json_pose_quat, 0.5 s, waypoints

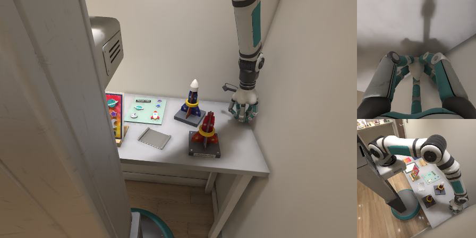R 374 -562 892, -2 -17 -99, -18 -97 17, 29, tips 0 -23 146, 21 -7 146, 14 17 147, -13 18 147, -22 -7 147. Base. Camera -218 -194 1333, 78 -10 -61, -7 -99 7
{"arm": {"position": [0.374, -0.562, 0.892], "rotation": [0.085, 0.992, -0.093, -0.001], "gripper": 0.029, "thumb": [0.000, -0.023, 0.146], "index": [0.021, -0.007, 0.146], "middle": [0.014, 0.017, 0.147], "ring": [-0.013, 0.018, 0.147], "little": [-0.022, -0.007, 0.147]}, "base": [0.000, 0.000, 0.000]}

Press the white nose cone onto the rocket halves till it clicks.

{"arm": {"position": [0.299, -0.455, 1.041], "rotation": [0.039, 0.995, -0.092, 0.001], "gripper": 0.014, "thumb": [0.000, -0.009, 0.138], "index": [0.001, 0.000, 0.135], "middle": [0.000, -0.001, 0.134], "ring": [0.000, 0.000, 0.134], "little": [0.000, 0.001, 0.134]}}
